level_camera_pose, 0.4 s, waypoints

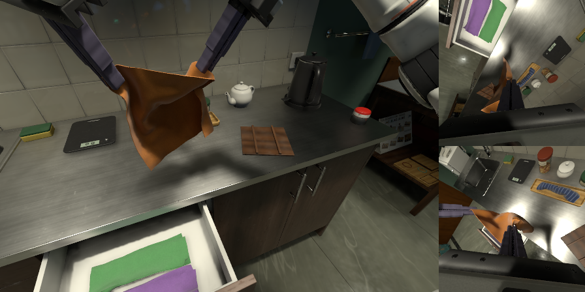R -28 115 405, -57 82 -5, 59 45 67, 3. L -174 111 320, 6 88 48, -88 -18 44, 2. Base. Head -22 38. Camera 1364, 0 62 79, 100 0 0
R493529351443582495559545567003 L456528330506588548412482544002 B500500500 E500500

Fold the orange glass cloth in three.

R491530350441581493554545571004 L451522329495591541409479536004 E501500
